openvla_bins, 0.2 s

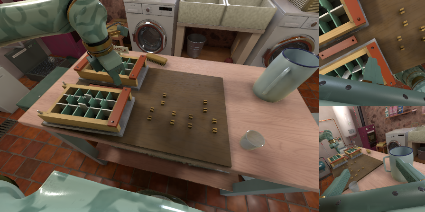R 548 -10 238, -65 -52 55, 75 -53 39, 110. L -146 -86 445, 6 54 84, 65 62 -44, 0. Base. Camera 461, 0 -59 -81

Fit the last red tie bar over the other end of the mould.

128 128 128 128 128 128 255 127 121 134 130 147 149 1 128 128 128
